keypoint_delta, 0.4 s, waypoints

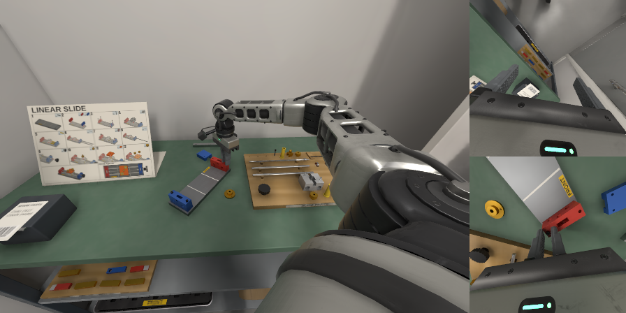R -36 389 508, -1 100 0, -59 0 80, 15. L -451 151 13, 0 100 0, -73 0 -68, 110. Base. Head -43 36. Camera 453, 0 59 81, 100 0 0

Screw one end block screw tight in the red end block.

R500500500500500523503500476 L500500500 B500500500
